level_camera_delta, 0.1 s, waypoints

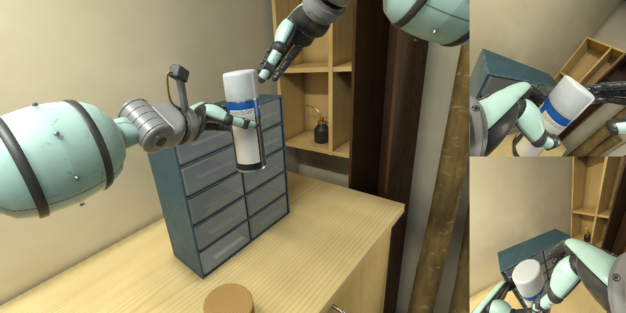R 50 55 546, -63 77 8, 13 0 99, 83, tips 15 -2 125, 22 96 126, 3 95 126, -12 96 121. L 0 143 550, 88 34 32, 35 0 -94, 60, tips 14 -10 125, 21 -84 125, 4 -85 125, -13 -83 122. Camera 618, -5 37 93, 99 13 0

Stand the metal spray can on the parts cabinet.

R569468491500500500501t500500500i500500500m500500500r500500500 L465430537500486500485t504476497i500514499m500507499r500503500
